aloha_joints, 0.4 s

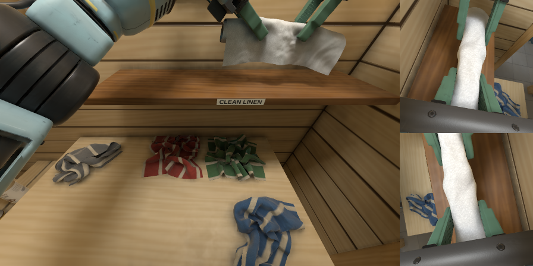R joints 147 26 -71 45 -68 115 -54, 587 -221 1231, 0 43 -90, 100 0 0, 39. L joints 140 -6 -60 37 -67 83 -38, 588 -131 1233, -1 -77 -64, -100 1 0, 31. Torso joints 355. Base. Head 0 42. Camera 216 -1 1263, 74 0 -67, 0 -100 0
[2.443, -0.098, -1.051, 0.639, -1.165, 1.452, -0.670, 0.28, 2.559, 0.457, -1.232, 0.792, -1.186, 2.014, -0.946, 0.35, 0.355, 0.000, 0.000, 0.000, -0.002, 0.732]

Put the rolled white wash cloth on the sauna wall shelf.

[2.443, -0.098, -1.051, 0.639, -1.165, 1.451, -0.670, 0.25, 2.559, 0.457, -1.232, 0.792, -1.186, 2.014, -0.946, 0.32, 0.355, 0.000, 0.000, 0.000, -0.004, 0.732]
